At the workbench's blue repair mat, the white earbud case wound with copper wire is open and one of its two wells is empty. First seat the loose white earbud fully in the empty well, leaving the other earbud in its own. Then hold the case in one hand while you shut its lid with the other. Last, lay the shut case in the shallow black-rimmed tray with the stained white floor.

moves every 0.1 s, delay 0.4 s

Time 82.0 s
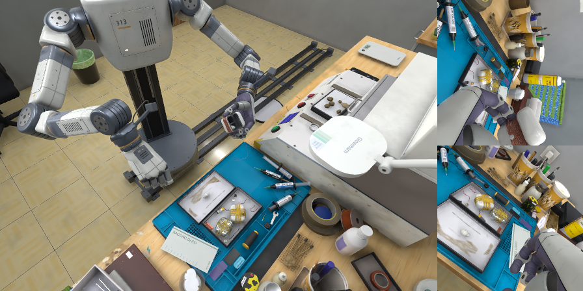C551 R457654339499600501577501436010t517529606i517565608m506544574r490540566l479539560e362633377 L506629372433478429456435562041t516482624i524426625m506426625r490457556l478458551e530652499

R533534501499497499500e525498504
R524530501
R515523501
R508514502
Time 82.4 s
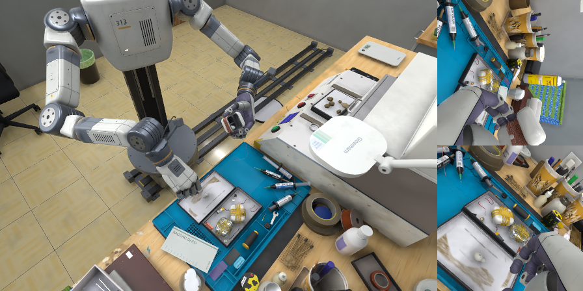C551 R476667338499600501582501443010t517529606i517565608m506544574r490540566l479539560e378634378 L506629372433478429456435562041t516482624i524426625m506426625r490457556l478458551e530652499

R503506501
hold
hold
hold
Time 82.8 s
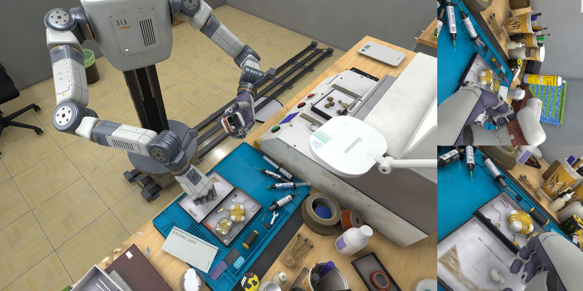C551 R485678339499600500583501445010t517529606i517565608m506544574r490540566l479539560e387634380 L506629372433478429456435562041t516482624i524426625m506426625r490457556l478458551e530652499

R501502499500504500500
R502507498500510500500
R503510498500512500500
R502510499500510500500
R501507500500507500500 Lt502472492
